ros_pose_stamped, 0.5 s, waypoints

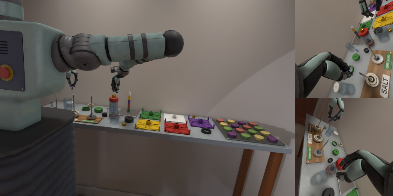R 369 -256 1046, 0 0 -100, 77 64 0, 16, tips 12 25 104, 20 54 105, 5 54 105. L 387 14 1051, 0 0 -100, -87 50 0, 5, tips 13 -31 105, 21 -47 106, 6 -49 106. Base. Camera -522 -515 1244, 97 9 -24, 11 -99 8
right_pose: {position: {x: 0.3688, y: -0.2560, z: 1.0460}, orientation: {x: -0.424, y: -0.906, z: 0.000, w: 0.002}}
right_gripper: {position: 0.0162}
right_thumb: {thumb_x: 0.0125, thumb_y: 0.0250, thumb_z: 0.1043}
right_index: {index_x: 0.0202, index_y: 0.0538, index_z: 0.1053}
right_middle: {middle_x: 0.0052, middle_y: 0.0539, middle_z: 0.1051}
left_pose: {position: {x: 0.3874, y: 0.0140, z: 1.0513}, orientation: {x: -0.502, y: 0.865, z: 0.001, w: 0.001}}
left_gripper: {position: 0.0047}
left_thumb: {thumb_x: 0.0128, thumb_y: -0.0308, thumb_z: 0.1051}
left_index: {index_x: 0.0206, index_y: -0.0472, index_z: 0.1063}
left_middle: {middle_x: 0.0058, middle_y: -0.0490, middle_z: 0.1060}
base: {forward: 0.0000, left: 0.0000, turn_left: 0.000}

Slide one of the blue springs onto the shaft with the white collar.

right_pose: {position: {x: 0.3689, y: -0.2550, z: 1.0462}, orientation: {x: -0.425, y: -0.905, z: -0.005, w: 0.008}}
right_thumb: {thumb_x: 0.0126, thumb_y: 0.0256, thumb_z: 0.1043}
right_index: {index_x: 0.0201, index_y: 0.0530, index_z: 0.1053}
right_middle: {middle_x: 0.0052, middle_y: 0.0545, middle_z: 0.1051}
left_pose: {position: {x: 0.3780, y: 0.0015, z: 1.0417}, orientation: {x: -0.502, y: 0.865, z: -0.002, w: -0.004}}
left_gripper: {position: 0.0000}
left_thumb: {thumb_x: 0.0133, thumb_y: -0.0362, thumb_z: 0.1031}
left_index: {index_x: 0.0196, index_y: -0.0442, index_z: 0.1043}
left_middle: {middle_x: 0.0056, middle_y: -0.0463, middle_z: 0.1047}
base: {forward: 0.0004, left: 0.0001, turn_left: 0.000}
